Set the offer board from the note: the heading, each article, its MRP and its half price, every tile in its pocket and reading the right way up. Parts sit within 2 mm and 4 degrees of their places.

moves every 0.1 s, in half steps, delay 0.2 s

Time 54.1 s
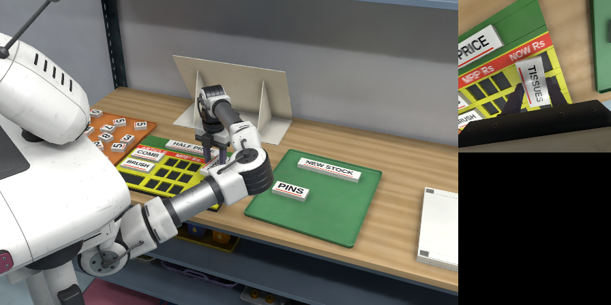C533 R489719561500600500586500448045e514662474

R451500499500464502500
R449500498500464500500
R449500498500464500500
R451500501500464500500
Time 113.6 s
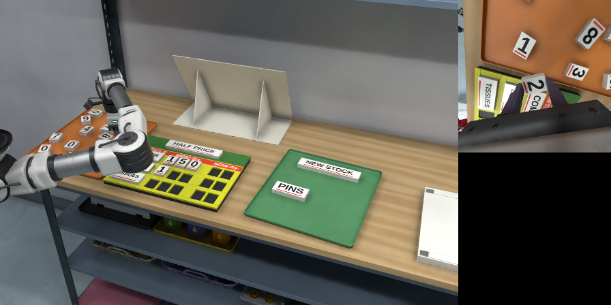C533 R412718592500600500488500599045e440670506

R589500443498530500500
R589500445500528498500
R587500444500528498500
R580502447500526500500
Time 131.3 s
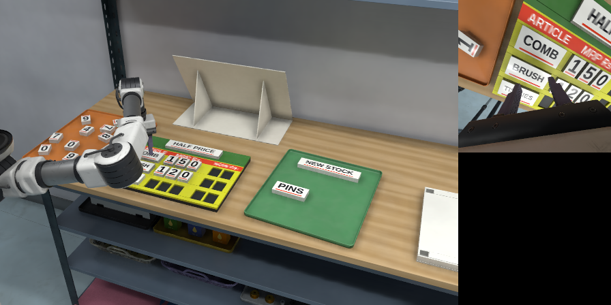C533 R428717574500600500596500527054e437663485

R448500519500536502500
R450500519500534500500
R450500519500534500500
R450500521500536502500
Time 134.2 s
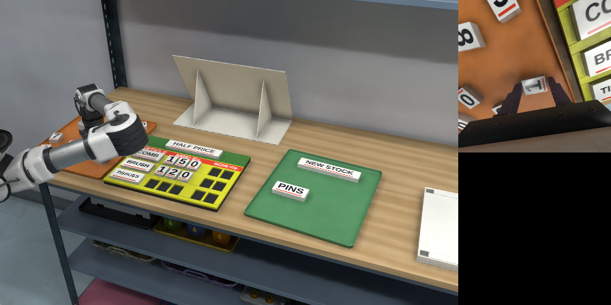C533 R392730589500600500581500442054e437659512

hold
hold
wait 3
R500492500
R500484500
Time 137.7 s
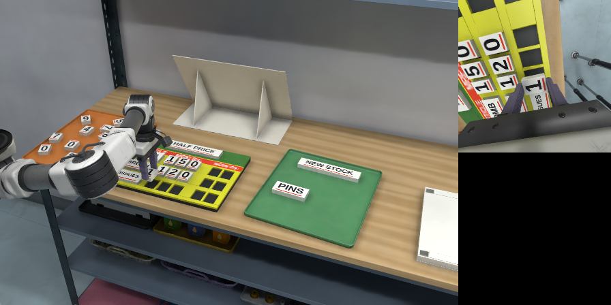C533 R440721553500600500464500407045e427656464

hold
R500502500
hold
hold
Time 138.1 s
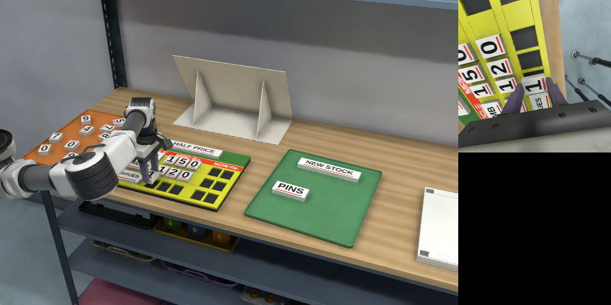C533 R440723552500600500463500407045e427656463

hold
R502508500
R504516499
R504518499
R500514498
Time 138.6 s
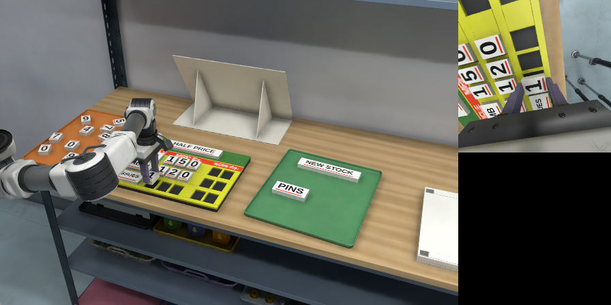C533 R440724552500600500463500407045e428657463

R498510500e503512497
R500510500
R502508500
R500508500
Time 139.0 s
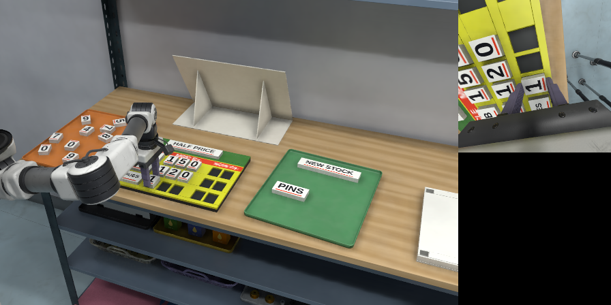C533 R440727552500600500463500407045e428659463

hold
hold
hold
R500500500500500500515
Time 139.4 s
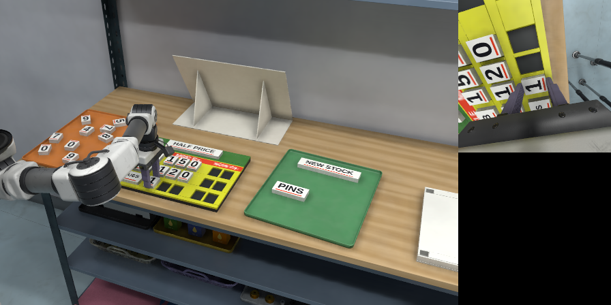C533 R440728552500600500463500407045e429660463

R500500500500500500509
hold
hold
hold
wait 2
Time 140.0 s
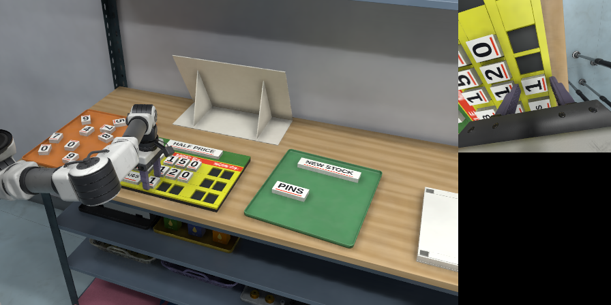C533 R440728552500600500463500407060e428660463

hold
R500494500
R500486500
R500476500
R500468502
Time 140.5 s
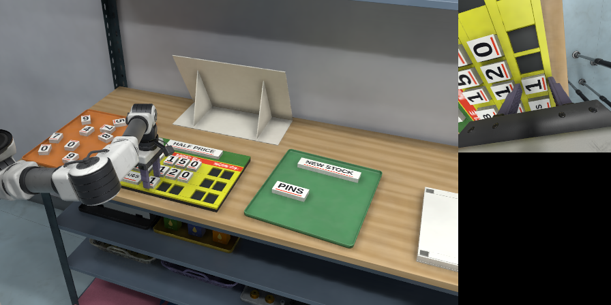C533 R440727552500600500463500407054e428660463

R490468508
R478472515500498500500
R463478528500496500500
R448486539500496502500
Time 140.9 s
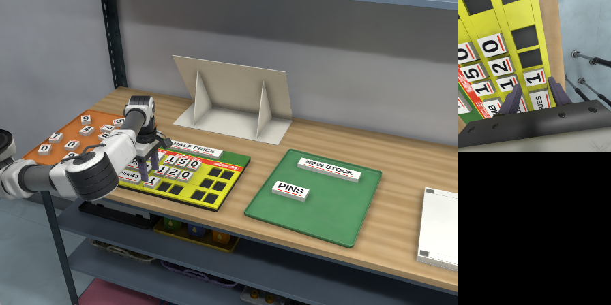C533 R439721553500600500463500407054e428657464

R431490552500494500500e524508549
R420494560500494500500e533526561
R416500563500494500500
R415500564500492500500
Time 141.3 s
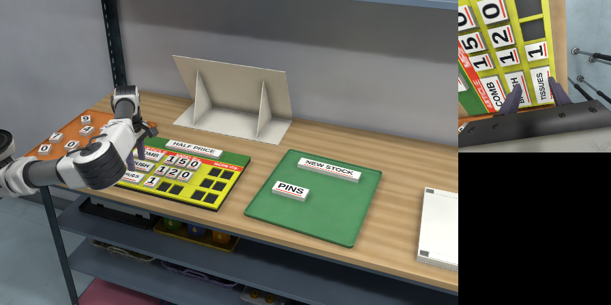C533 R426718563500600500467500406054e430655471

R413500564501492502500
R416500563501494502500
R416500563500494500500e513510595
R416500563500492500500e513528604
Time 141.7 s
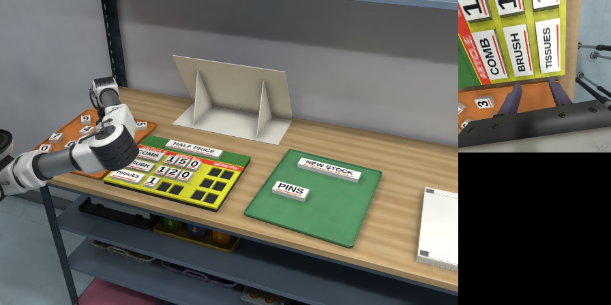C533 R408718577500600500472500404054e435654488

R415500564501492502500e500516605
R415500564501494502500e489498602
R414500562500494500500e478490604
R416500563500494500500e472492602
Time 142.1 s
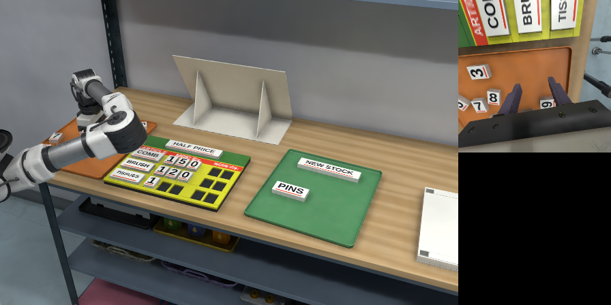C533 R389718591500600500477500403054e436656511

R416502563502492500500e467496597
R416504563502492500500e461498596
R416508563500494500500e455502594
R416512563500494500500
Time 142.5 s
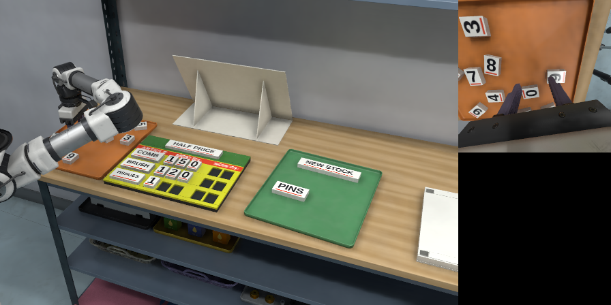C533 R371718604500600500482500402054e430655533

R420514560502492500500
R428516553502494500500
R443516540501496502500
R458514529
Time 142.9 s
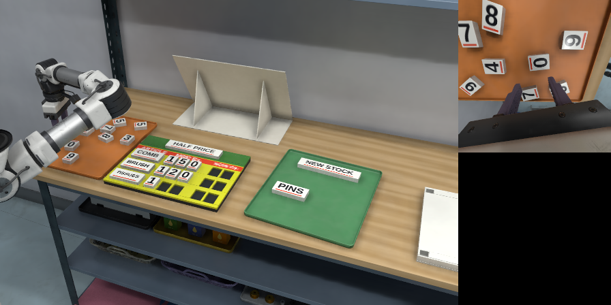C533 R353721618500600500487500401054e419655553

R475510521500498500500
R485506511
R495502505
hold
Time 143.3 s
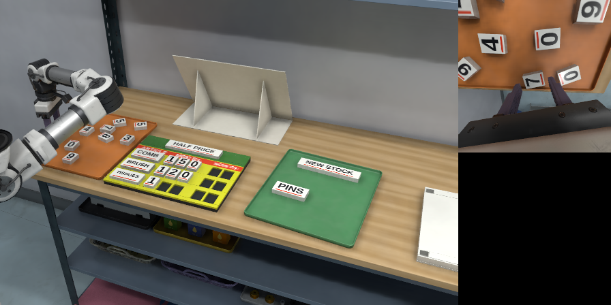C533 R345723624500600499489499401054e412657563

R500500500
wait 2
R500510500
R502520500500498500500
R500524500
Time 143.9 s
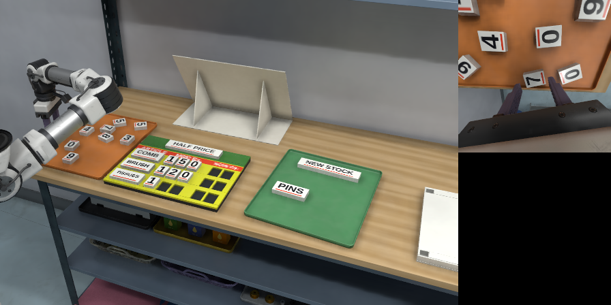C533 R344724624500600500489500401054e411658564

R500522500
R500518500
R500514500
hold
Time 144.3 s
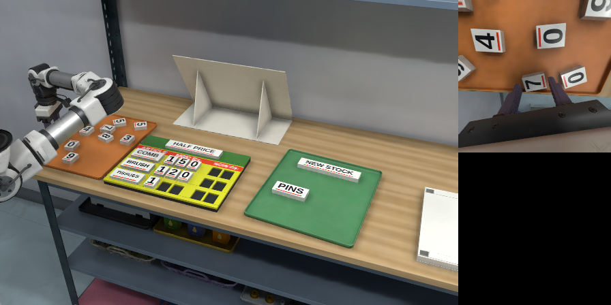C533 R344728624500600500490500401054e411660564

hold
R500500500500500500481
hold
hold
hold
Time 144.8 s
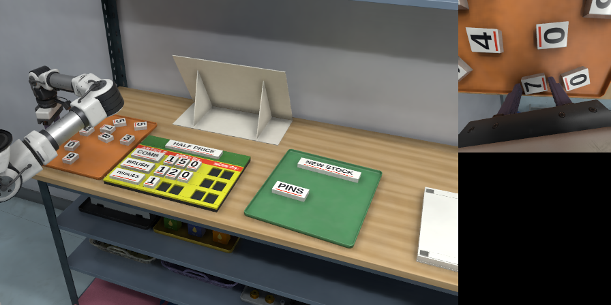C533 R344730624500600500490500401054e411660565

hold
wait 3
R500492500
R500484500
R502472500
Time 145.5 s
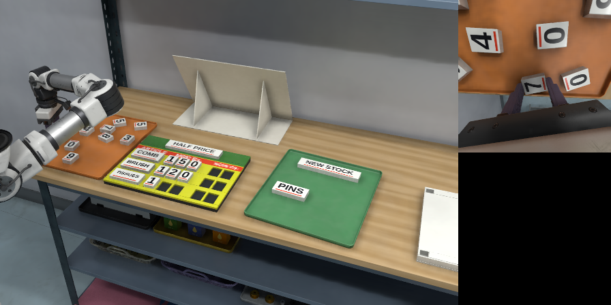C533 R344730624500600500490500401045e411660565

R502466499
R510464492
R520468484500502500500
R537476474500504500500e531494464
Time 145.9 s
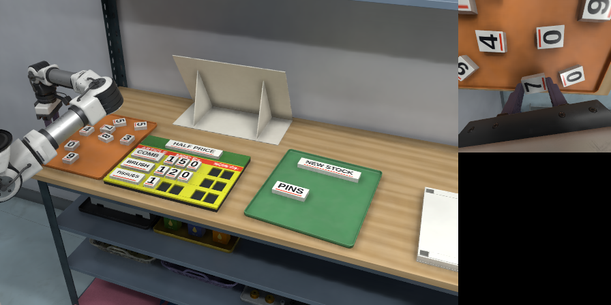C533 R345725624500600500490500401045e411658564

R554484461500504500500
R569490450500504500500
R579494442500506500500
R583498441500506500500
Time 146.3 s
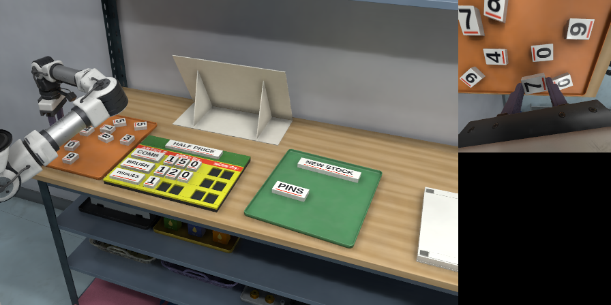C533 R352719618500600500488500401045e417656556

R586500440498506500500
R586500440498506500500
R586500440498506500500e536510406
R586500440498506500500e530512404
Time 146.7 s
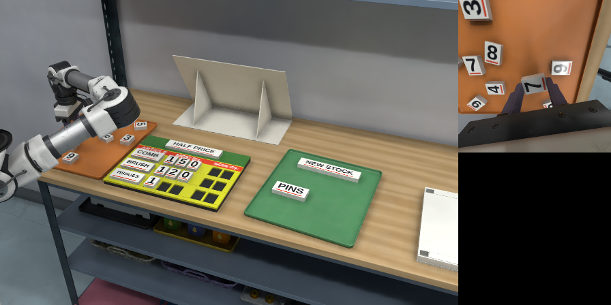C533 R370718605500600501483500401045e429654536

R584502439500508500500e523508403
R584502439500508498500e516508403
R584500439499506498500e512512404
R586500440498506500500
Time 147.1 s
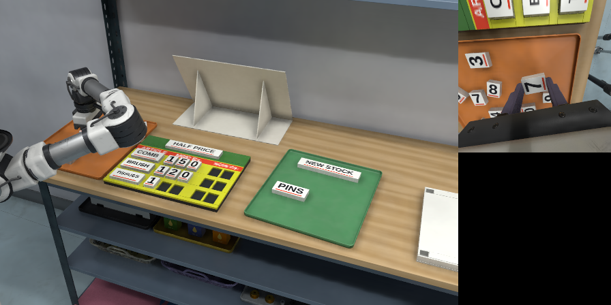C533 R389718592499600500478500402045e436656515

R586500440500506500500
R584500439500506500500
R584500439498506500500
R586500440498506500500
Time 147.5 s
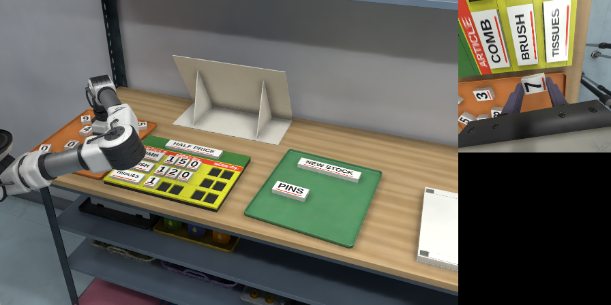C533 R408718579500600500473500404045e437659493

R586500440500506498500
R586500440500508498500e483518432
R584500439498506500500
R579502444498506500500
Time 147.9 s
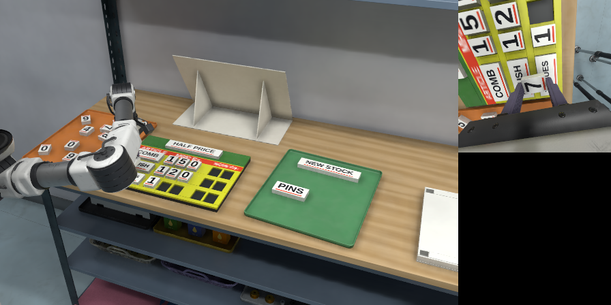C533 R426719566500600500469500405045e434662475

R569506448500506500500
R555510459500504498500
R542512471
R527510482498502500500
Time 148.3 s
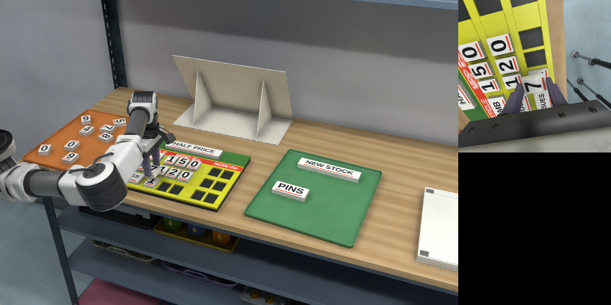C533 R443719553499600500465500406045e430665464

R517508490
R507508496
R502510499
hold
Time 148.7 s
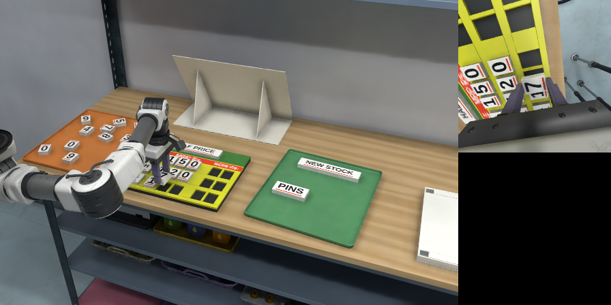C533 R450721548500600500463499407045e429667461

hold
hold
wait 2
R500508500
R500516500
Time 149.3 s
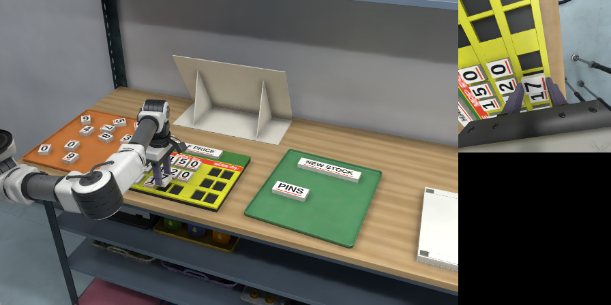C533 R450723548500600500463499407045e429667461

R500516502
R500512502
R500512500
R500510500
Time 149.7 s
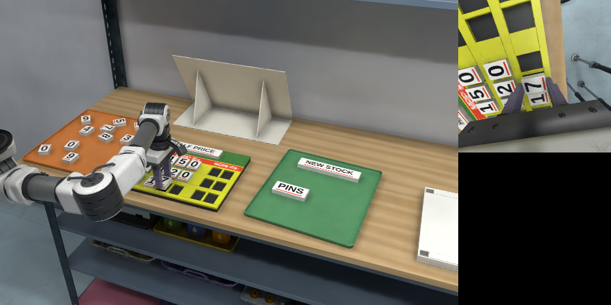C533 R450725548500600499463499407045e430668461

R500508500
R500508500
hold
hold
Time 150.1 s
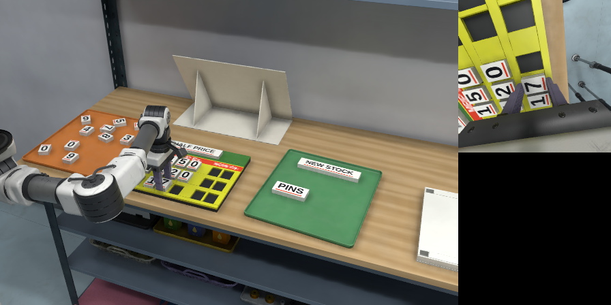C533 R450728548500600500463500407045e430669461

hold
R500500500500500500514
R500500500500500500509
hold
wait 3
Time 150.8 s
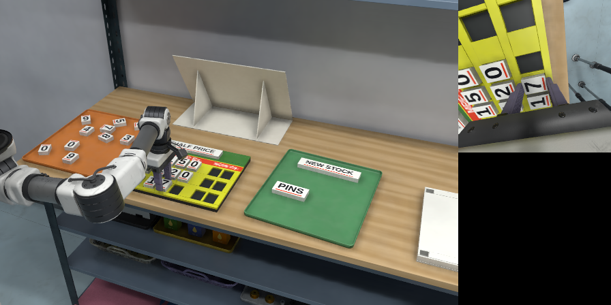C533 R450728548500600500463500407051e430670461

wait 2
R500492500
R500484500
R500476500
R498470500
R488468506
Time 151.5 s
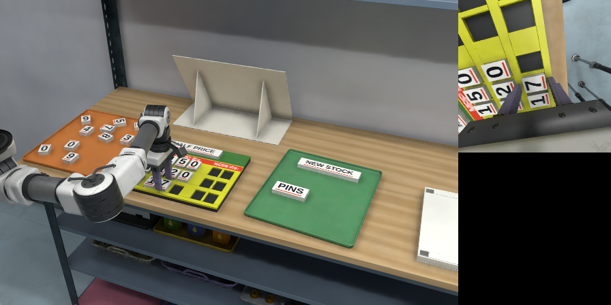C533 R450726548500600500463500407054e430669461

R474472513502498500500
R456480523500494500500e506494512
R439486531500492500500
R423492542500492500500
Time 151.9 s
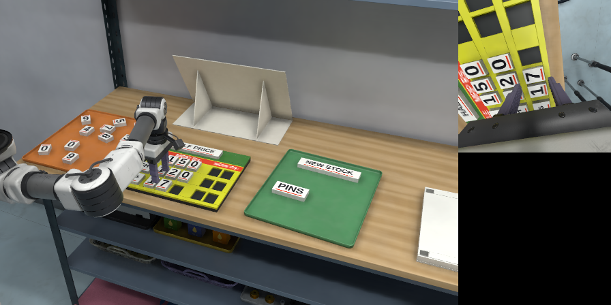C533 R447720550500600500464500407054e429666461

R409494547500490500500
R404496550500488500500
R402500549500488502500
R402500549500488502500
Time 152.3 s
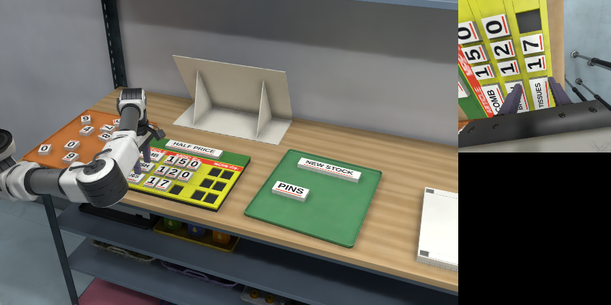C533 R431717558500600500470500405054e432663468

R404500550502490500500e516490573
R404500550502490500500e514492579
R404500550500488502500
R402500549500488502500
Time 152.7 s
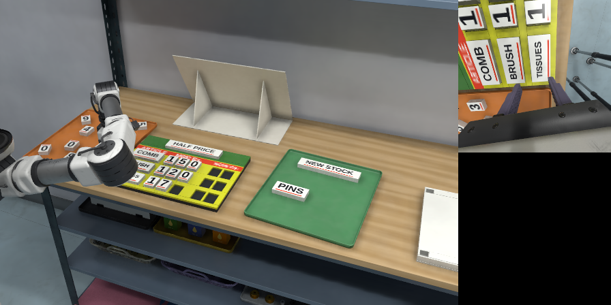C533 R410717569501600500478500402054e435659482

R402500549500490500500
R404500550502490500500
R404500550501488502500e486490604
R404502550500488502500e481494609
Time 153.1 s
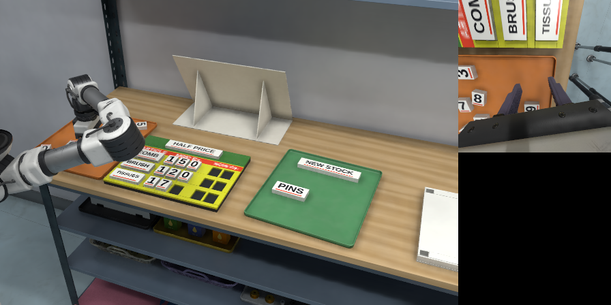C533 R389717580501600500487500401054e436655503

R404506550500488500500e470492610
R402508549502488500500e463494606
R405512548501490502500
R411514545500490502500
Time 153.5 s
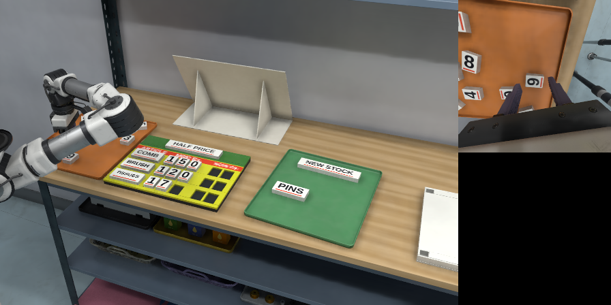C533 R368718591501600500495500400054e431652527

R421516541500490500500
R435516532502492500500
R451514524
R470510516500498500500
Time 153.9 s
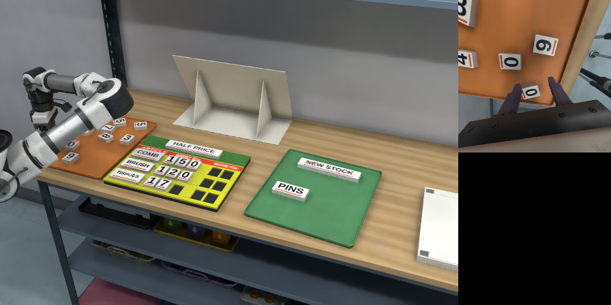C533 R348721600500600499503499400054e421652548

R483506510500498500500
hold
hold
R500500500
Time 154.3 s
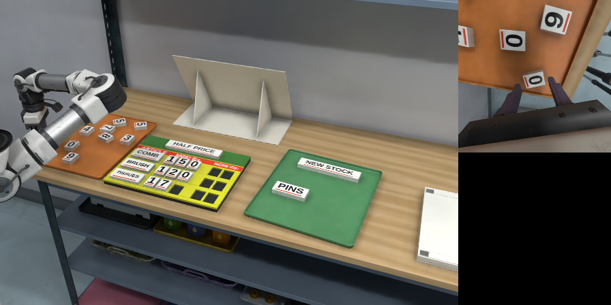C533 R341723604500600500506500400054e416653556

hold
hold
hold
R500510498500498500500
R500518498
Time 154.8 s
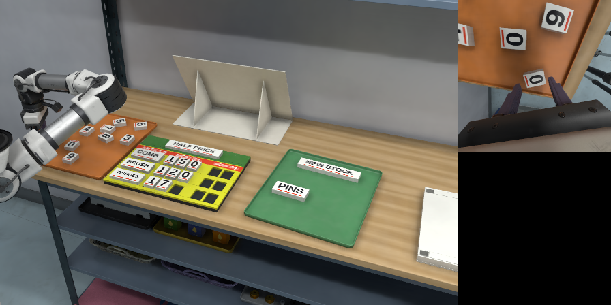C533 R340724604500600500506500400054e415653556

R500524500
R500524500
R500518500
R500512500
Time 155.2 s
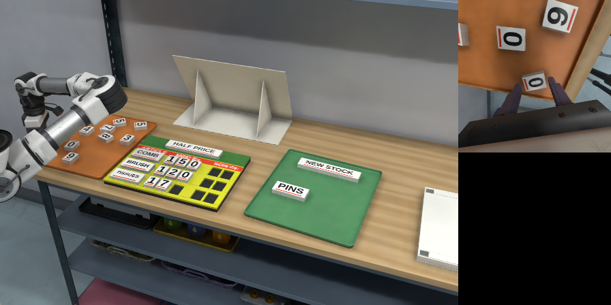C533 R341728604500600500507500400054e416654557

hold
R500502500
R500500500500500500481
hold
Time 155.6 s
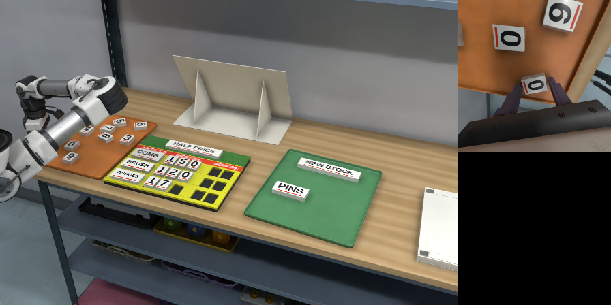C533 R341730604500600500507500400054e416655557

hold
hold
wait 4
R500494500
R500484500
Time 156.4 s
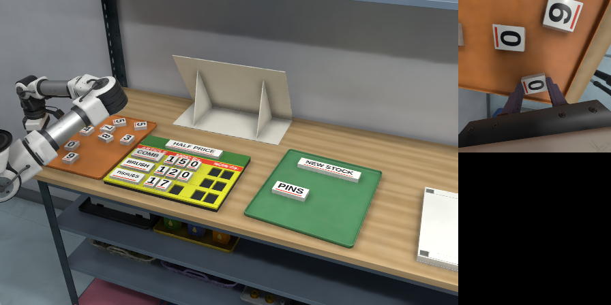C533 R341730604500600500507500400045e416655557

R500472500e503496495
R500466498
R507466497500496500500
R514470493500490500500
